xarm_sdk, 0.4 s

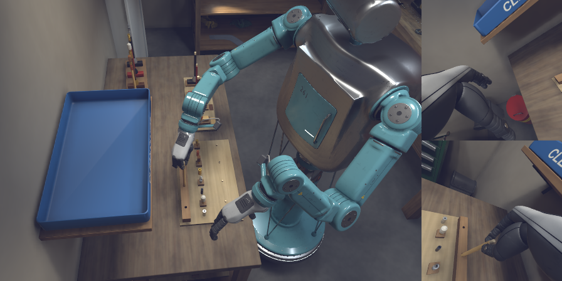R 558 -62 174, 0 0 -100, 81 59 0, 0, tips 15 34 124, 16 53 125, 6 43 71. L 537 247 293, 0 0 -100, -100 0 0, 96, tips 15 12 123, 21 -106 124, 4 -106 125. Base. Camera 782 552 1104, -30 -56 -77, -90 43 4
right.set_servo_cartesian([557.7, -61.6, 173.9, 179.9, -0.1, 125.9])
right.set_gripper_position(0)
right.move_thumb(14.6, 33.9, 123.8)
right.move_index(16.4, 52.8, 125.5)
right.move_middle(6.3, 43.4, 71.0)
left.set_servo_cartesian([536.7, 246.9, 292.5, 179.8, 0.1, -90.0])
left.set_gripper_position(850)
left.move_thumb(15.2, 12.0, 123.1)
left.move_index(21.2, -105.7, 124.2)
left.move_middle(4.1, -106.2, 125.3)
base.move(0.0, 0.0, 0.0)

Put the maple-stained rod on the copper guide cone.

right.set_servo_cartesian([557.8, -61.5, 195.1, 179.9, -0.1, 125.9])
right.set_gripper_position(3)
right.move_thumb(16.1, 47.4, 119.6)
right.move_index(18.4, 40.4, 120.7)
right.move_middle(6.3, 43.4, 66.5)
base.move(-0.1, -0.1, 0.0)
